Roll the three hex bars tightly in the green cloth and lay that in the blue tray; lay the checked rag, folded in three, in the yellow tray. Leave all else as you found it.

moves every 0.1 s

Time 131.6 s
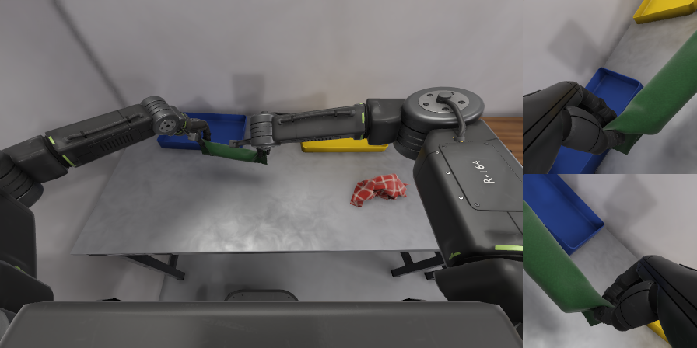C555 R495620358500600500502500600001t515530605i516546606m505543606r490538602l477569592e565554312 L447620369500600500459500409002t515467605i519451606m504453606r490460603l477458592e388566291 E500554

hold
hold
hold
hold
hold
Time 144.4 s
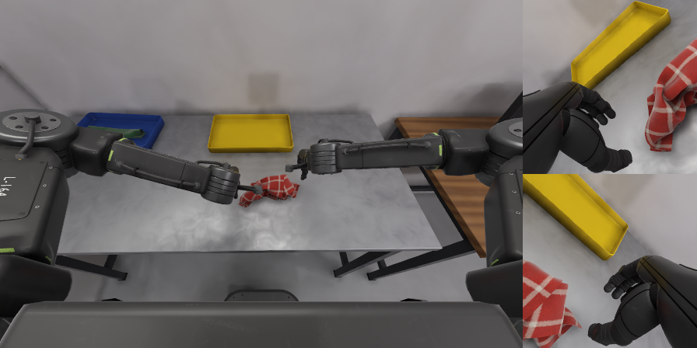C555 R529630347500600500502500600042t512512605i518567605m503567605r490567602l477569592e594557298 L475631330500600500509500400042t513488604i518433605m503433605r489433602l477432592e406559306 E500554

R502540501 L506540505e518512508
R503554501500499500500 L508553507e524523508
R503555502 L507554507
R502548500 L504547504
R501536499 L502536501
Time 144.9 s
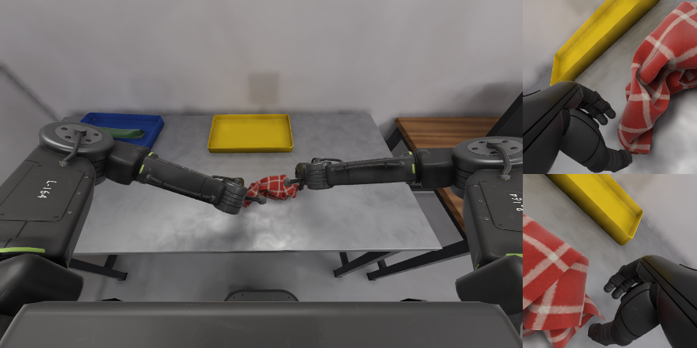C555 R529650348500600499501501600042t512512605i518567605m503567605r490567602l477569592e591567299 L477650333500600500509500400042t513488604i518433605m503433605r489433602l477432592e413567308 E500554

R500522498 L500522499
L500511499
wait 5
L499500499
R499500500
L498500500
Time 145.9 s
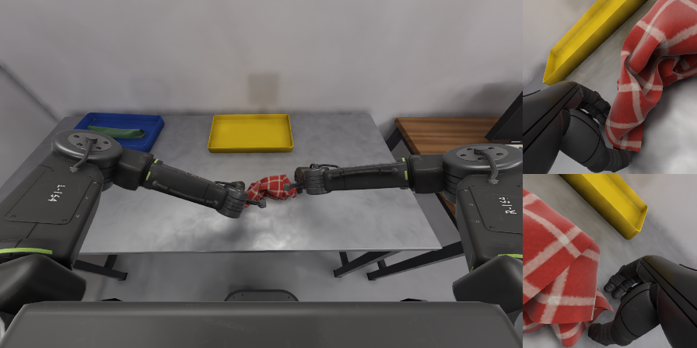C555 R529654348500600500501500600042t512512605i518567605m503567605r490567602l477569592e590571299 L477654333500600500509500400042t513488604i518433605m503433605r489433602l477432592e414571308 E500554

Ri499500500
hold
R499500499
L500500499
hold
L500501499
R500501499i501501500
R500502499t500505500i501495500m500495500r500495500l500496500 Lt500494500i500505500m500505500r500505500l500503500
hold
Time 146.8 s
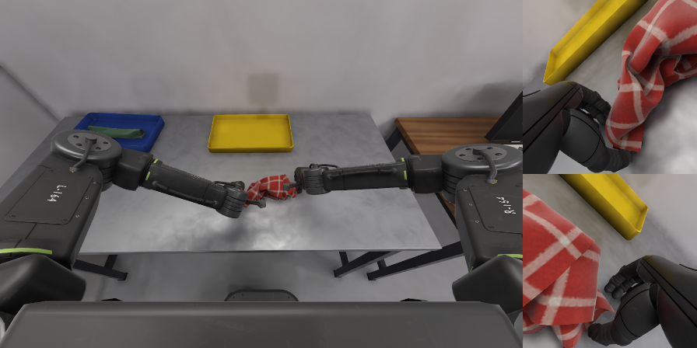C555 R529654348500600500501500600042t512512605i517567605m503567605r490567602l477569592e589571299 L477654333500600500509500400042t513488604i518434605m503433605r489433602l477432592e414571308 E500554

Rm500495500r500495500l500496500 L500502499m500505500r500506500
Rt500505500i500495500m500495500r500495500l500496500 Lt500495500i500505500m500505500r500506500l500503500
Ri500495500m500495500r500495500l500495500 Li500505500m500505500r500506500
R500503500t501505500i500495500m500495500r500495500 Li500505500m500505500r500506500l500503500
Rt501506500i500494500m500495500r500495500l500495500 Lt500495500i500506500m500505500r500506500l500503500
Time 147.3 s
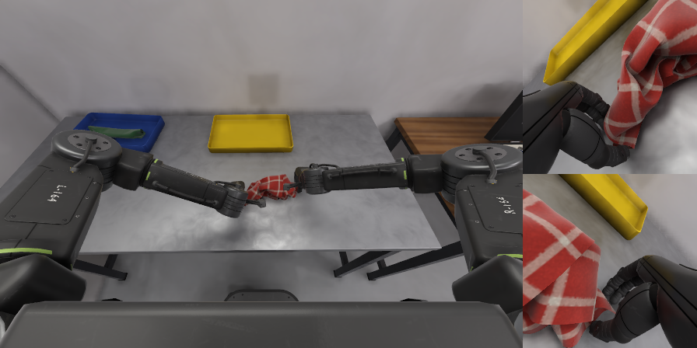C555 R529654348499600500501500600031t512516605i518561606m503558605r490558602l476561592e589571300 L477654334500600500509500400029t513483605i518439606m503442605r489443602l477436592e414571309 E500554

Rt501507500i500494500m500495500r500495500l501495500 Lt500495500i500506500m500505500r500506500l500503500
R500502499i500493499m500495500r500495500l501494500 Lt500495500i500506500m500505500r500506500l500503500
Rt500508499i500493499m500495500r500495500l500494500 L499502499t500494500i500507499m500505500r500506500l500504500
Rt500508499i500494500m500495500r500495500l500495500 Lt500495500i500508499m500505500r500506500l500505500
Ri500496500m500495500r500495500l500494500 Lt500494500i500508499m500505500r500506499l500505499
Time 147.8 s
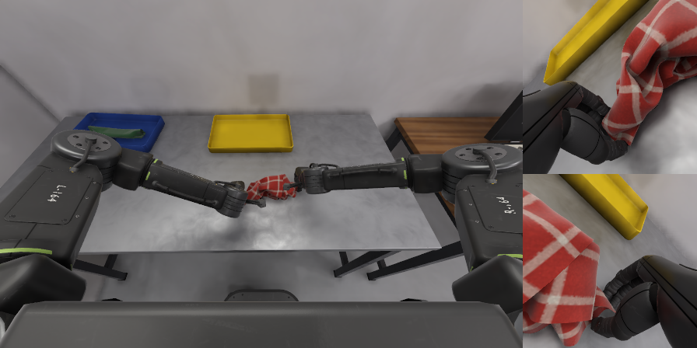C555 R529654348499600500501500600017t512521605i518552605m503550605r490550602l477552592e589571300 L477654334500600500509500400015t513476605i518447605m503450605r489453603l477443592e414571309 E500554

Rt500507500i500495500m500495500r500495500l500494500 Lt500494500i500505500m500505500r500506499l500506499
Rt500506500i500494500m500495500r500495500l500494500 Lt500493499i500505500m500505500r500506500l500506500
Rt500506500m500495500r500495500l500494500 Lt500492499i500505500m500505500r500505500
Rt500508500i500494500m500495500r500495500l500494500 L500502500t500492499i500505500m500505500l500505500
Rt501509499i500494499m500495500r500495500l500495500 Li500506500m500505500l500506500
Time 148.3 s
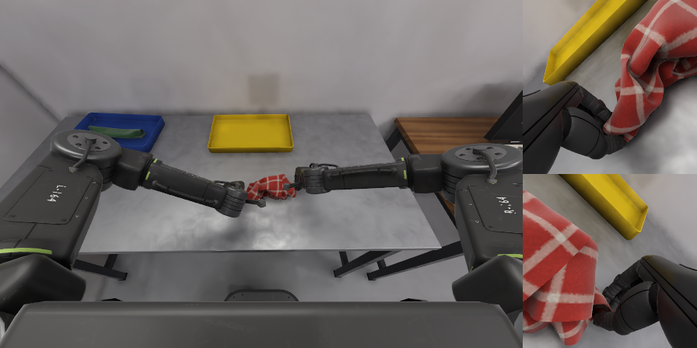C555 R529654348499600500501500600006t512526605i518545606m503543605r490543602l476544592e589571300 L477654334500600500509500400003t513471605i518454606m503457605r489460602l476450592e414571309 E500554

R500503500t501510499i500494499m500495500r500496500 Lt500493500i500506499m500505500l501506500
Rt501511499i500495499 Lt500493499i500506498r500501500l501506500
R500502500 Lt501492498i499504499m501503499l501506500
Rt500512498i499497499 Lt501485495i499508497m501505497
Rt501513496i499495498m500497498 Lt502480493i498510496m501506497
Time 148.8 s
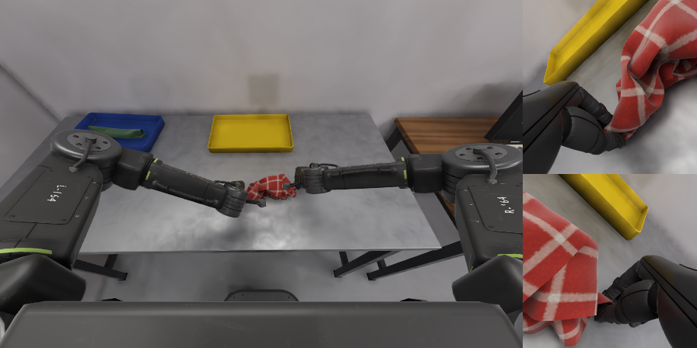C555 R529654348500600500501500600000t512530607i519541605m503539606r490538602l476540592e589571300 L477654334500600500509500400000t513470606i518457606m503460606r489462602l477460592e414571309 E500554

Rt502518493i498491496m501496497 Lt502479492i499511496
Rt502523491i498489495m501495496 Lm501507497
Rm501495497
hold
hold
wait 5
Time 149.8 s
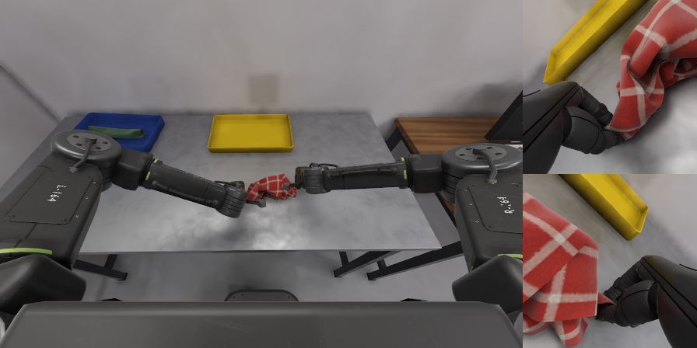C555 R529654348499600500501500600000t512531606i517541605m504539606r490538602l476540592e590571300 L477654334500600500509500400000t512467605i520458606m504464605r489462602l477461592e414571309 E500554

R500481499 L500480499
R500462499 L500461499
R500461499 L500461499e492476502
L500475498
R499489498
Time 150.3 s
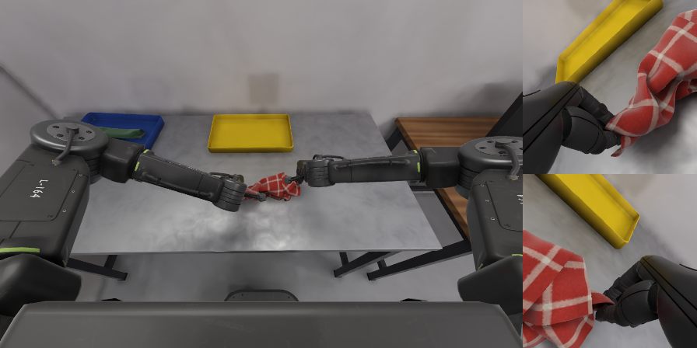C555 R529644348500600500501500600000t512531606i517541605m504539606r490538602l476540592e592566298 L477644333500600500509500400000t512467605i520458606m504464605r489462602l477461592e412565308 E500554

hold
hold
hold
hold
L500499498
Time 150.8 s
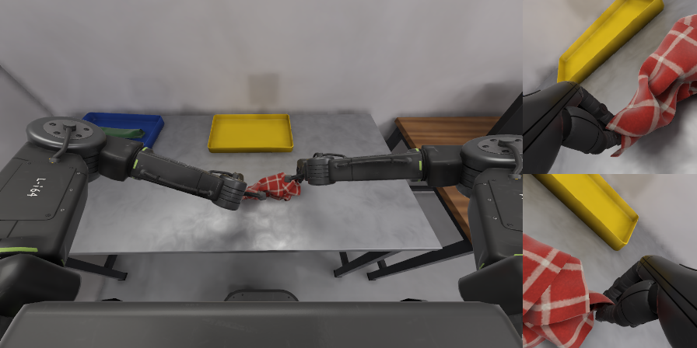C555 R529643348500600500501500600000t512531606i517541605m504539606r490538602l476540592e592566298 L477643333500600500509500400000t512467605i520458606m504464605r489462602l477461592e412564308 E500554

hold
R501494501501499499500 L497494502501501500500
R504477507502498500500e505484499 L489477513502503500500
R508459513504496500500e510475496 L481459523504505500500
R510446517505495500500e514469493 L476446530505507500500
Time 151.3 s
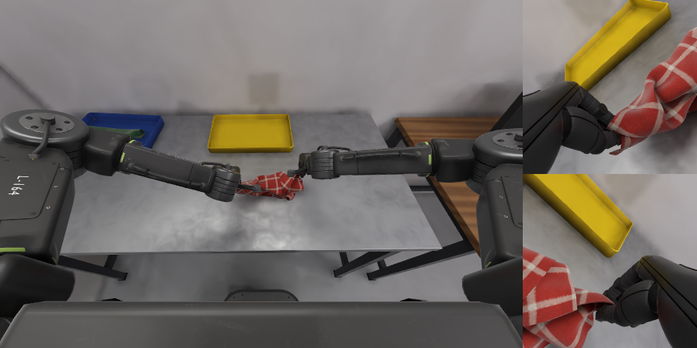C555 R531636351500600502498498600000t512531606i517541605m504539606r490538602l476540592e594562298 L473636338500600502506502400000t512467605i520458606m504464605r489462602l477461592e408560307 E500554

R511441519506494500500e515468491 L473442533506508500500
R511440520506494500500 L473440534506509500500
R511440520506494500500 L472439535506509500500
R511439520505495501500 L472439535506508500500e474465477
R511439520505495501500 L472439535506508499500
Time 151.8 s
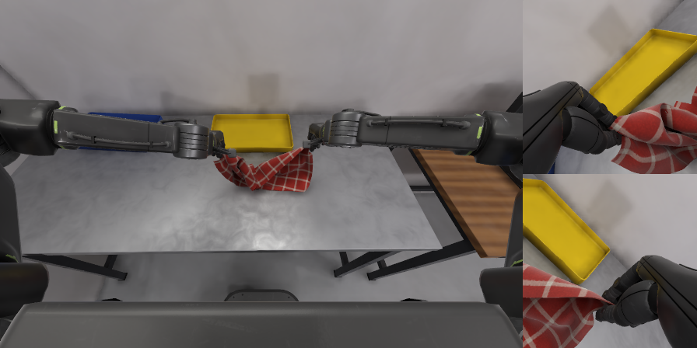C555 R535611359499599510490490599000t512531606i517541605m504539606r490538602l476540592e600550293 L463612353501599510494510401000t512467605i520458606m504464604r489462602l477461592e395544299 E500554

R512439520506495501500e508472489 L473439535506508499500
R512439520506494500500 L472439534506508500500
R512439520506494500500 L472439534506508500500
R511449513505494500500 L473449527505508500500
R511480495502496500500 L477480507503506500500
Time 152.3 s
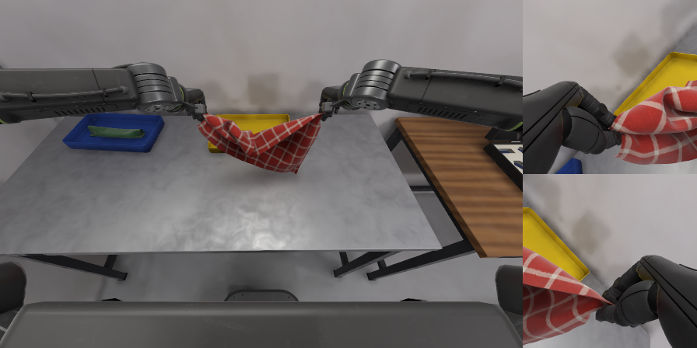C555 R540590367498599517483483597000t512531606i517541605m504539606r490538602l476540592e603540289 L453591365503599517484517403000t512467605i520458606m504464604r489462602l477461592e388535291 E500554

R509513477500497500500 L483513484500504500500e485506485
R507539463498498499500 L489539467498502501500e483516486
R505552457496499499500 L494552458496501501500e485523489
R504558455495500499500 L496557455495501501500e487526491
R504560454495500499500 L497559455495500501500e491527494
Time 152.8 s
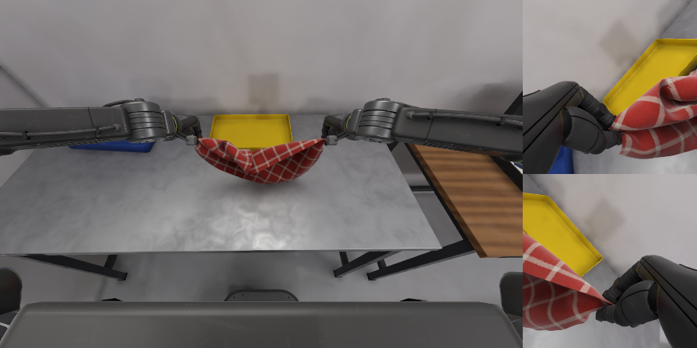C555 R543605353498599514480486597000t512531606i517541605m504539606r490538602l476540592e609546283 L448606353502599514480514403000t512467605i520458606m504465604r489462602l477461592e381541285 E500554

R503560454495500499500 L497560455495500501500
R503560454495500499500 L497560454495500501500
R503560454494500499500e506524492 L497559454495500501500
R504559454494500499500e502525494 L497560453494500501500
R504559454494500499500e502526493 L497560454494500500500e496537492
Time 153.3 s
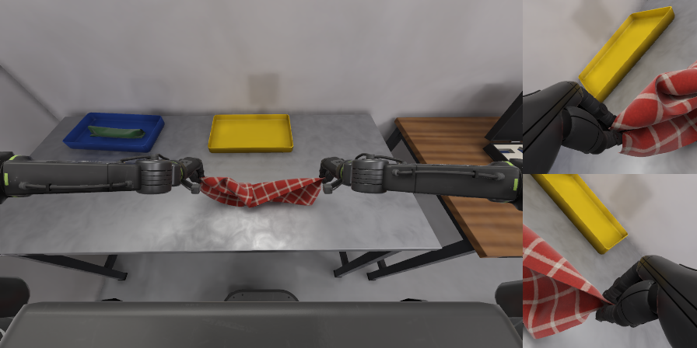C555 R544630335500600507480494598000t512531606i517541605m504539606r490538602l476540592e612556279 L446630335501600507480507402000t512466605i520458606m504465604r489462602l477461592e378553283 E500554

R504560454495500499500e501528494 L497560454494500500500e497537491
R503560454495500500500e499529494 L496559454495500501500e498535492
R503554458495500500500e498527495 L497553458496500501500e501530495
R502537471e498519497 L498537471
R501519484 L499519484
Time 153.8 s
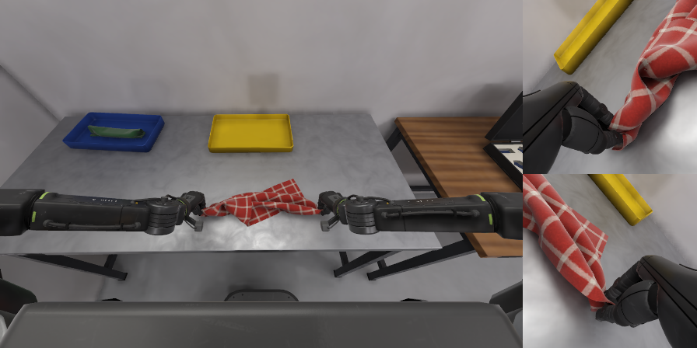C555 R545651319500600500480500598000t512532606i517541605m504539606r490538602l476540592e612567277 L445650320500600501480501402000t512466605i520458606m504464604r489462602l477461592e378566280 E500554

hold
hold
hold
hold
hold
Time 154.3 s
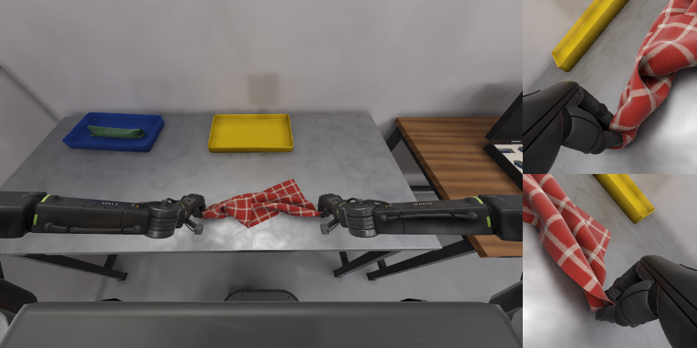C555 R545651319500600500480500598000t512532606i517541605m504539606r490538602l476540592e612568277 L445651319500600500480500402000t512466605i520458606m504464604r489462602l477461592e378567280 E500554

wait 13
Lt501487495i497507497m500498499r500497501l499497500
Lt501499498i498497500m499489501r500491501l498489501
Lt500511500i498488500m499481501r500483501l499483501
Lt501515500i499486500m499483501r500485500l500484500
Lt501516501i498485499m500486500r501491499
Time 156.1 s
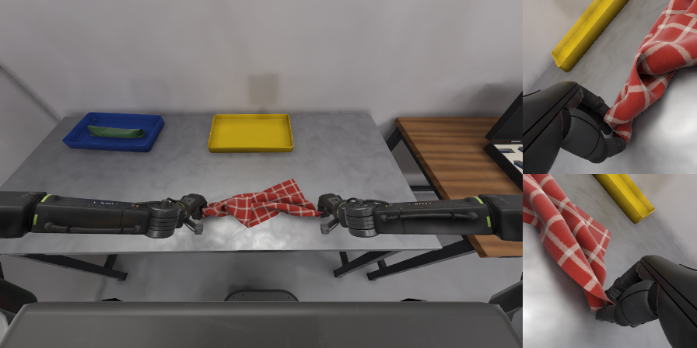C555 R545651319500600500480500598000t512532606i517541605m504539606r490538602l476540592e612568277 L445651319500600500480500402013t512474604i518447606m503449605r489448603l476445593e378567280 E500554

Lt500507500i499493499m500492500r500493499l501495499
Ll501497499
Lt500499500i500501500m500499501r500497500
L500485499
L501464499l500499500
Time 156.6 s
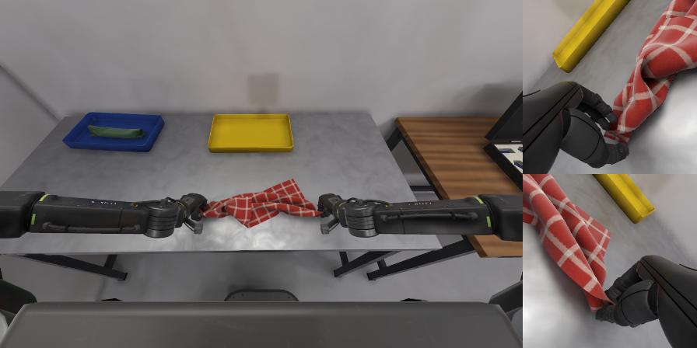C555 R545651319500600500480500598000t512532606i517541605m504539606r490538602l476540592e612568277 L445649319500600500480500402026t513480604i517441605m503441606r490441602l477440591e378566279 E500554

L509450502500503500500
L520448506500506500500e502475508
L536462512500511500500e516481527
L550479518500515500500e529489542
L559493521499517500500e539494550
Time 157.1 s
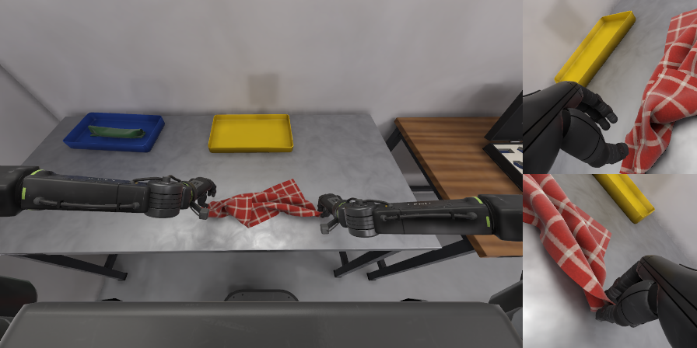C555 R545652319500600500480500598000t512532606i517541605m504539606r490538602l476540592e612568277 L457634324500600500468500405026t513480604i517441605m503441606r490441602l477439592e380559285 E500554

L563499522499518500500
L565501522500519500500
L565501522501519500500
L565502522501519499500e553498538
L565502523501519499500e555497534
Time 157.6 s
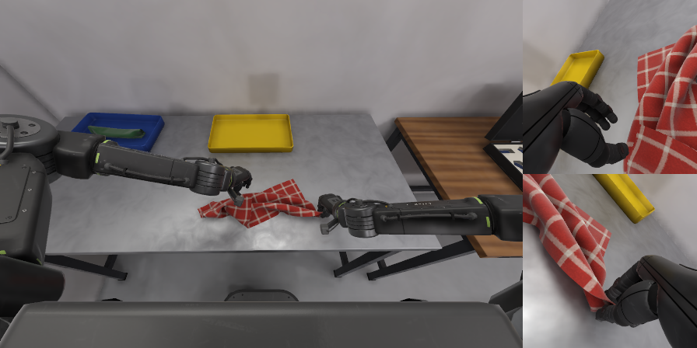C555 R545652318500600500480500598000t512532606i517541605m504539606r490538602l476540592e611568277 L482635333499600500445499417026t513480604i517441605m503441606r490441602l477439592e400559303 E500554

L565502523500519499500e559494531
L565502523500519499500e559495526
L564502523500519499500e561493522
L564501523501519499500e565493518
L564502523501519499500e563501513
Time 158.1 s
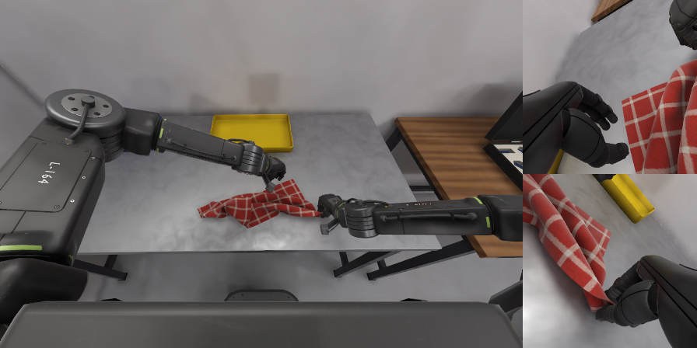C555 R545652318500600500480500598000t512532606i517541605m504539606r490538602l476540592e611568277 L508637342499600499425498434026t513480604i517441605m503441606r490441602l477439592e424556313 E500554

L564502523501518499500e558512507
L550501518501514499500e544518503
L530500511
L512499505501504498500
hold
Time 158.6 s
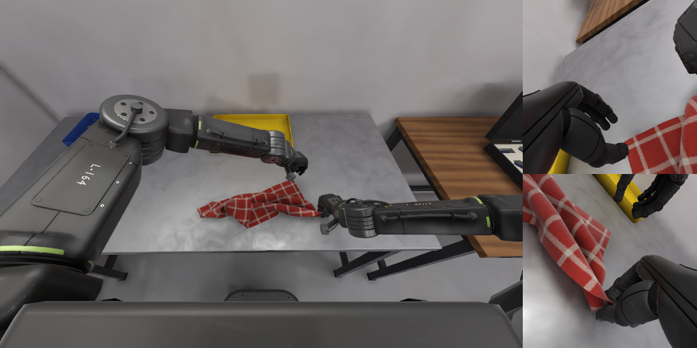C555 R545652318500600500480500598000t512532606i517541605m504539606r490538602l476540592e611568277 L524637347499600499415499447026t513480604i517441605m503441606r490441602l477439592e440559315 E500554

hold
hold
L499500499
hold
hold
L498500498
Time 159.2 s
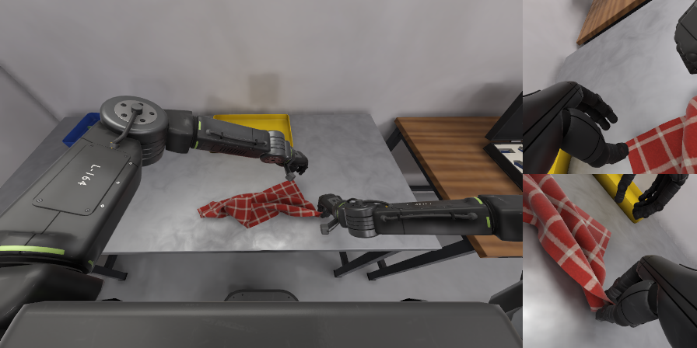C555 R545652318500600500480500598000t512532606i517541605m504539606r490538602l476540592e611568277 L524637348500600500415500447026t513480604i517441605m503441606r490441602l477439592e440560315 E500554

hold
L498499498
hold
hold
hold
L500516501
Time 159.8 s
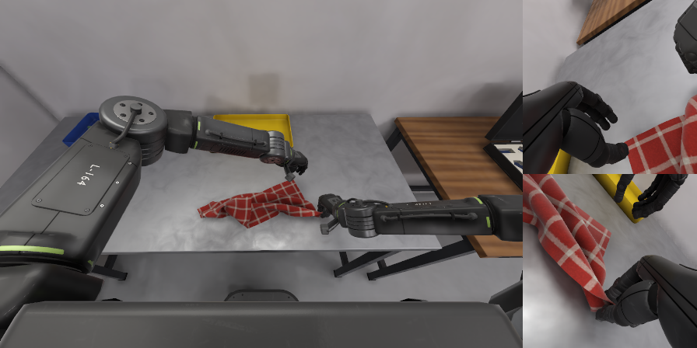C555 R545652318500600500480500598000t512532606i517541605m504539606r490538602l476540592e611568277 L524637348500600500415500447026t513480604i517441605m503441606r490441602l477439592e440560315 E500554

L500531503
L501540504
L501538503501500500500
L500532501e508529494
L499525499e505525494
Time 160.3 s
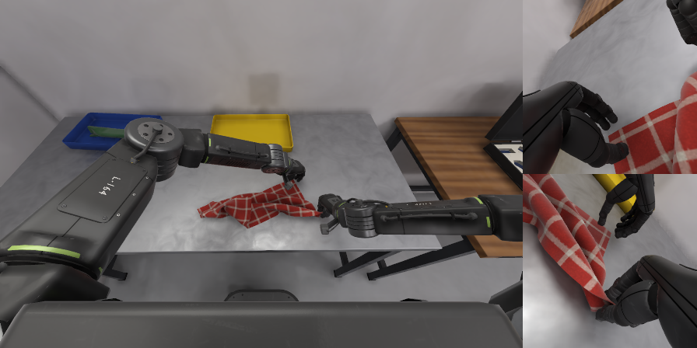C555 R545652318500600500480500598000t512532606i517541605m504539606r490538602l476540592e611568276 L524651349500600500415500447026t513480604i517441605m503441606r490441602l477439592e443569313 E500554

L499515499
hold
L499502499
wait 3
L499501499
hold
Lt500495500i500505500m500506500r500505500l500505500
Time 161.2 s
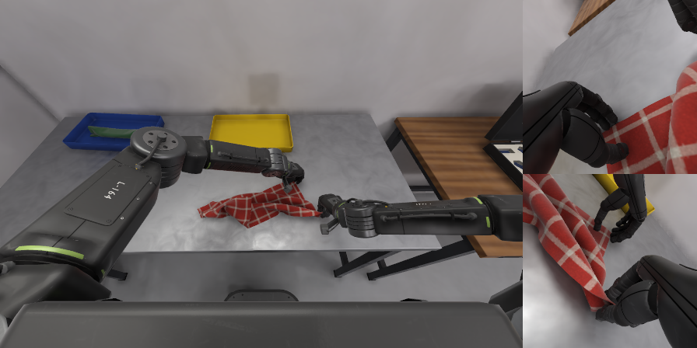C555 R545652318500600500480500598000t512532606i517541605m504539606r490538602l476540592e611568277 L524654350500600500415500447026t513480604i517441605m503442606r490441602l477439592e444574313 E500554

L499502499
Li500505500m500506500r500505500l500505500
Lt500496500i500505500m500506500r500505500l500505500
Lt500496500i500505500m500506500r500505500l500505500
Lt500496500i500505500m500506500r500505500l500505500
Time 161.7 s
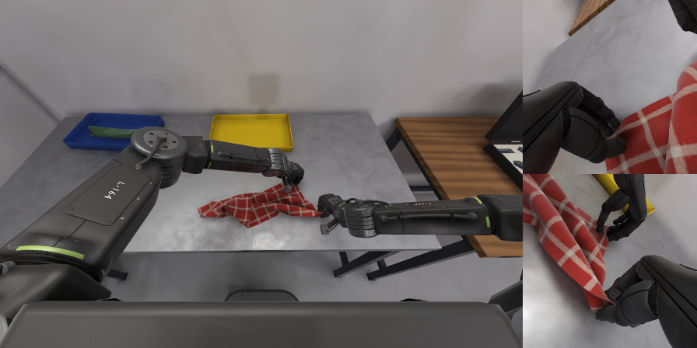C555 R545652319500600500480500598000t512532606i517541605m504539606r490538602l476540592e611568277 L525654350500600500415500447012t513475605i517449605m503451606r490449602l477447592e444574313 E500554

Lt500495500i500506500m500506500r500505500l500505500
Lt500495500i500506500m500506500r500505500l500505500
Lt500495500i500506500m500506500r500505500l500505500
Lt500495500i500506499m500506499r500505500l500505500
Lt500495500i500507498r500505500l501505500
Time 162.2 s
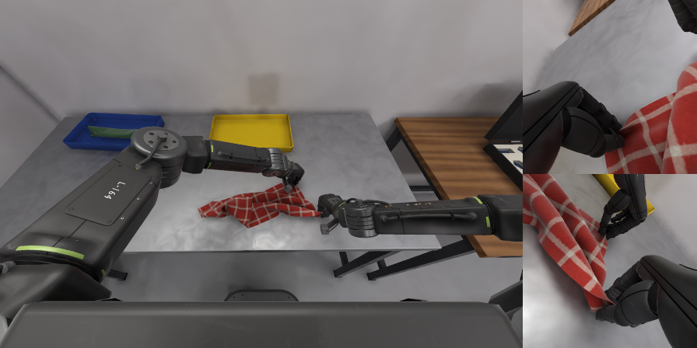C555 R545652319500600500480500598000t512532606i517541605m504539606r490538602l476540592e611568277 L525654350500600500415500447000t512470605i518456606m503459606r490457602l476456592e444574313 E500554

Lt500497499i500503499m500502499r500506500l501505500
L498502499t501491497i500506498m501504498
Lt502485495i499509497m501506498
Lt502481493i499511496m501507497
hold
hold
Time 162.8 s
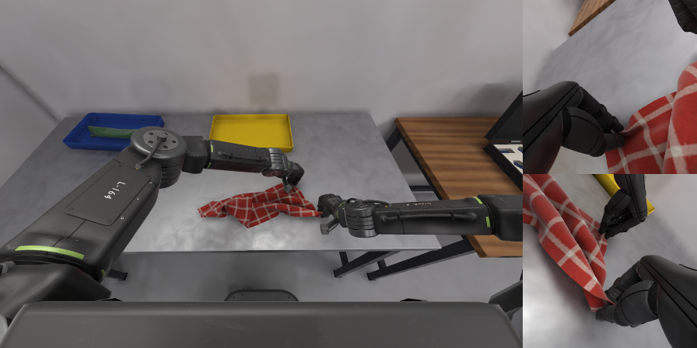C555 R545652319500600500480500598000t512532606i517541605m504539606r490538602l476540592e611568277 L525654350500600500415500447000t512470605i519458605m503460606r490462602l477460592e444574313 E500554

hold
hold
R498478502501500500500 L495479498500498500500
R496456506502500500500 L490458498501497500500
R491443517503499500500 L479442499503492498500
R487442526505499501500e499473508 L466440498504488497500
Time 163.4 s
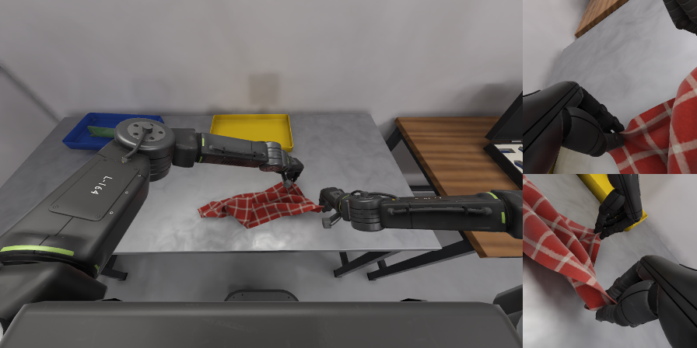C555 R544642321500600502480498598000t512532606i517541605m504539606r490538602l476540592e613564275 L522645349500600501417501444000t512469605i519459605m503460606r490462602l477460592e438568314 E500554

R483444534506499501500e495476514 L457441498505485496500
R482445538507499501500e492475517 L453443499505484496500
R482445537507499501500 L453443499505483496500
R483444534506499501500 L454442499505483496500e452473487
R483442529506499502500 L456441498505484496500e455472485
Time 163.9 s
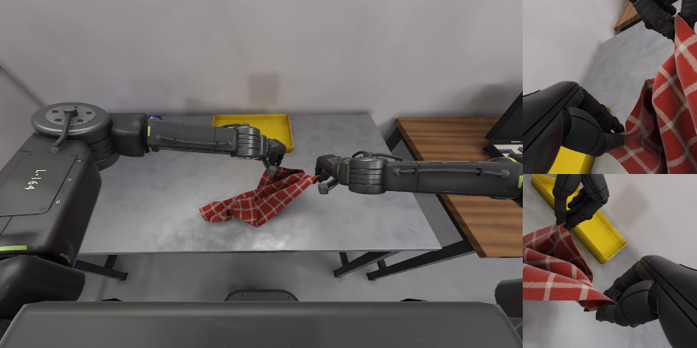C555 R539622334499600509479491597000t512532606i517541605m504539606r490538602l476540592e611554281 L507624350504600508430509429000t512469605i519459605m503460606r490462602l477460592e417558311 E500554

R483441524506499502500e494484509 L457439498505485496500e459470483
R484440518506499501500e493475508 L459438498505486497500e464470482
R485440514506499501500e493472507 L461437498504486497500e467470480
R486438511506499501500e493470505 L463437498504486497500e470470479
R487437509506499501500e493472503 L464436497504487497500e473470478
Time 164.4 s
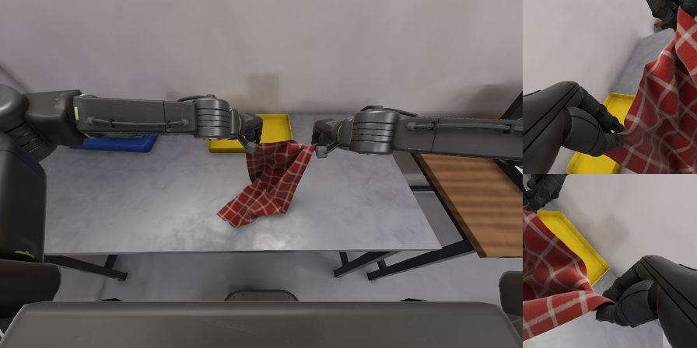C555 R532598344496598517478483596000t512532606i517541605m504539606r490538602l476540592e608544284 L490599350507598517447518417000t512469605i519459605m503460606r490462602l477460592e401546304 E500554

R487437507505499501500e494474502 L465435497504487497500
R487437506505499501500e492473502 L465435498504487498500
R487437506505499501500e491473502 L466435498504487498500
R486438506505499501500e489474503 L466435498504487497500
R487438506505499502500e489475502 L466435498504488497500
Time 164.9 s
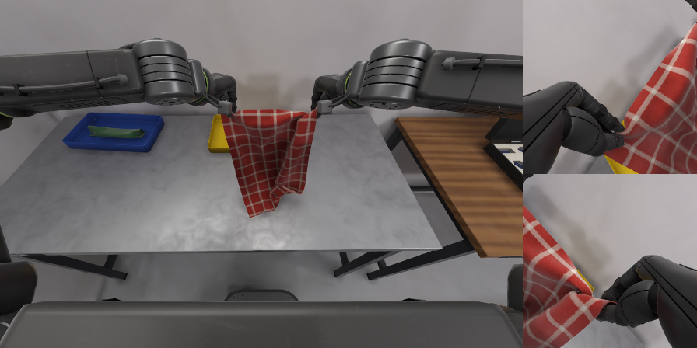C555 R527570348495597525477475594000t512532606i517541605m504539606r490538602l476540592e605533285 L475571350508597524465526410000t512469605i519459605m503460606r490462602l477460592e391535294 E500554

R487441505505499501500e488476503 L467438498504488497500
R491456503504500501500e491482502 L476455498
L486474497501495499500
L495490498
hold
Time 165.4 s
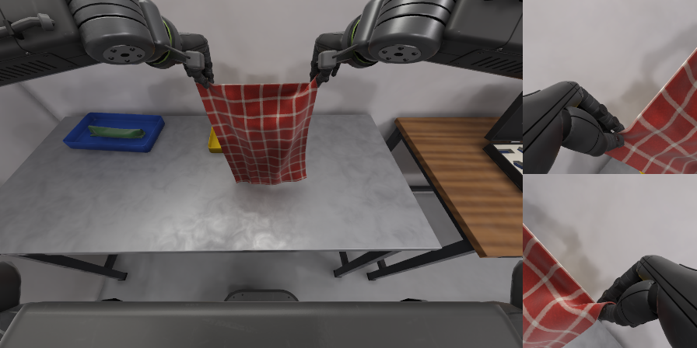C555 R523555350494596529477471593000t512532606i518542605m504539606r490538602l476540592e602526286 L467555350508596528476529408000t512469605i519459605m503460606r490462602l477460592e387530288 E500554

hold
hold
L499499498
hold
hold
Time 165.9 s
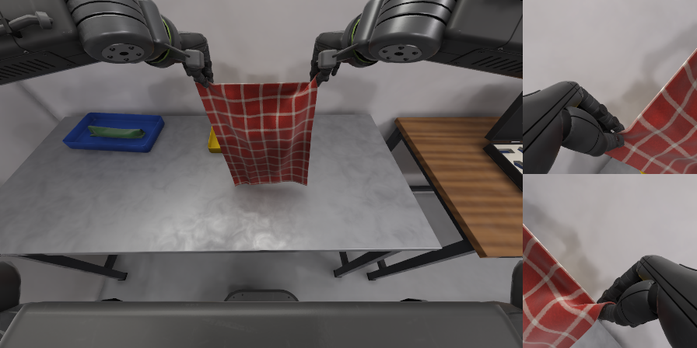C555 R523554350493595529477470593000t512532606i518542605m504539605r490538602l476540592e602526285 L467555350507596528476529407000t512469605i519459605m503460606r490462602l477460592e387530288 E500554

hold
hold
hold
hold
hold
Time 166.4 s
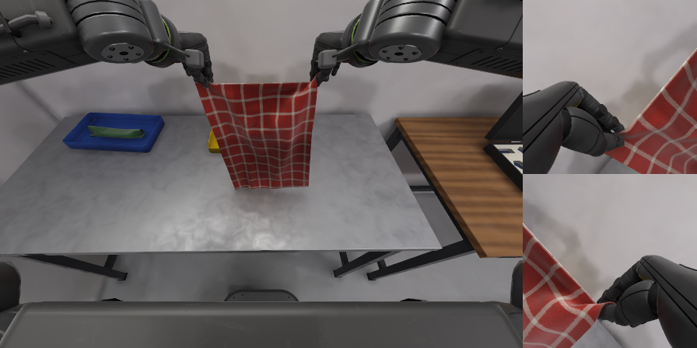C555 R523554350493595529477470593000t512532606i518542605m504539605r490538602l476540592e602526285 L467555350507596528476529407000t512469605i519459605m503460606r490462602l477460592e387530288 E500554

hold
hold
hold
hold
hold
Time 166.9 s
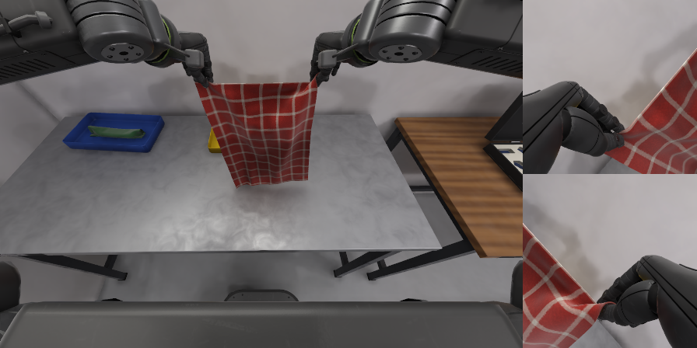C555 R523554350493595529477470593000t512532606i518542605m504538605r490538602l476540592e602526285 L467555350507596528476529407000t512469605i519459605m503460606r490462602l477460592e387530288 E500554

hold
hold
hold
hold
hold
